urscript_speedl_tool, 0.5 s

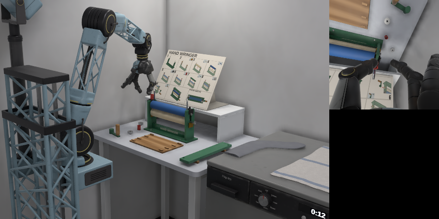R -109 528 2336, 4 99 14, -83 -5 55, 34, tips 0 -30 176, 30 122 159, 0 27 179, -30 125 157. Camera 754, 0 26 96, 100 0 0

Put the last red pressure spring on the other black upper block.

speedl(in_tool([0.071, 0.025, 0.202, 0.06, -0.07, 0.24]), a=5)
rq_move(198)
set_thumb([0.000, 0.000, 0.000])
set_index([0.000, 0.000, 0.000])
set_middle([0.000, 0.000, 0.000])
set_ring([0.000, 0.000, 0.000])
